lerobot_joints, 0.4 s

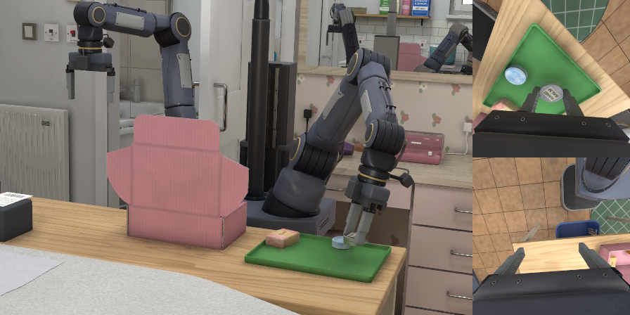R joints 29 -15 12 89 -16 99 -21, 275 -385 280, 0 0 -100, 0 100 0, 110. L joints 24 27 -1 77 -3 64 -80, 510 413 62, 15 -21 -97, 81 58 0, 46. Torso joints 435. Base. Camera 2134 716 567, -92 -33 -21, -34 94 3
{"right_j1.pos": 29.3, "right_j2.pos": -14.6, "right_j3.pos": 11.7, "right_j4.pos": 89.1, "right_j5.pos": -16.4, "right_j6.pos": 98.6, "right_j7.pos": -21.1, "right_grip.pos": 100, "left_j1.pos": 24.0, "left_j2.pos": 27.4, "left_j3.pos": -1.2, "left_j4.pos": 77.0, "left_j5.pos": -3.2, "left_j6.pos": 64.4, "left_j7.pos": -80.0, "left_grip.pos": 42, "t1.pos": 434.6, "forward.pos": 0.0, "left.pos": 0.0, "turn_left.pos": 0.0}

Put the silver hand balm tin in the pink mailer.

{"right_j1.pos": 29.3, "right_j2.pos": -14.6, "right_j3.pos": 11.7, "right_j4.pos": 89.0, "right_j5.pos": -16.3, "right_j6.pos": 98.6, "right_j7.pos": -21.1, "right_grip.pos": 100, "left_j1.pos": 8.6, "left_j2.pos": 19.3, "left_j3.pos": -2.9, "left_j4.pos": 90.7, "left_j5.pos": -7.8, "left_j6.pos": 57.1, "left_j7.pos": -50.3, "left_grip.pos": 37, "t1.pos": 434.6, "forward.pos": 0.0, "left.pos": 0.0, "turn_left.pos": 0.0}
